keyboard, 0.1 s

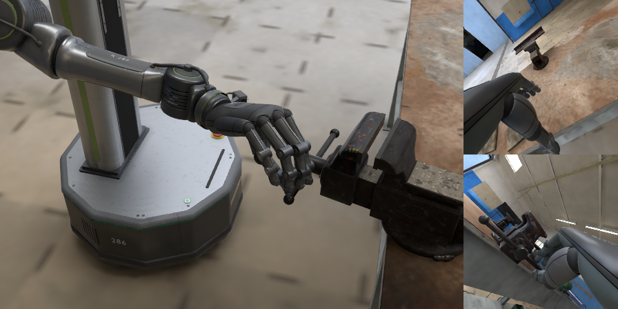R 89 616 636, 46 59 -67, 55 -78 -31, 17, tips 18 37 148, 25 71 149, 5 73 149, -15 71 145, -33 69 130. L 497 526 1479, 0 100 0, -96 0 27, 114, tips 18 13 147, 25 -124 148, 5 -124 149, -15 -125 145, -33 -123 122. Camera 1521, -1 66 75, 100 1 0

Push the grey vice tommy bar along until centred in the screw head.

R> a5 r6 w7 z19 thumb 0 -3 0 index 0 3 0 middle 0 4 0 ring 0 4 0 little 0 3 0
